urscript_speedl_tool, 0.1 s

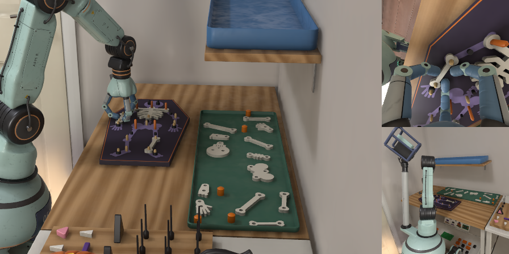R -221 726 1812, -1 100 3, 100 2 -9, 21, tips 0 -19 133, 16 9 132, -16 9 132. Base. Camera 745, 0 38 92, 100 -1 0

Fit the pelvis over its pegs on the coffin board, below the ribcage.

speedl(in_tool([-0.015, 0.020, -0.082, 0.00, 0.00, -0.04]), a=5)
rq_move(217)
set_thumb([0.000, 0.000, 0.000])
set_index([0.000, 0.000, 0.000])
set_middle([0.000, 0.000, 0.000])
set_base([0.000, 0.000, 0.00])
